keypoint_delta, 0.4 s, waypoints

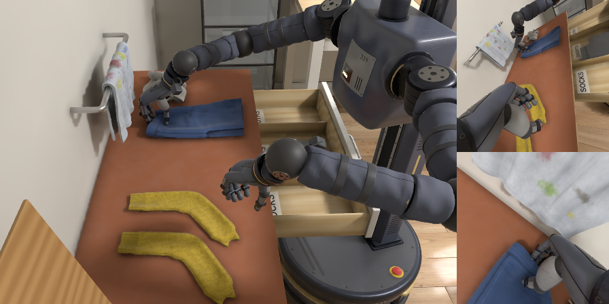R -226 783 1105, 0 100 0, -100 0 -2, 27, tips 14 14 125, 21 56 126, 4 56 126, -13 56 122, -28 59 109. L 51 680 670, 0 100 0, 59 1 -81, 31, tips 15 -24 124, 21 -69 125, 4 -70 125, -13 -70 122, -28 -72 109. Base. Camera 1550, 0 63 77, 100 0 0

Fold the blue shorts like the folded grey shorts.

R499504501479501499523501500t501503500i500490499m500491500r500493500l500490500 L499500501502501494498501502t500501500i500500500m500500500r500500500l500500500 B500500500
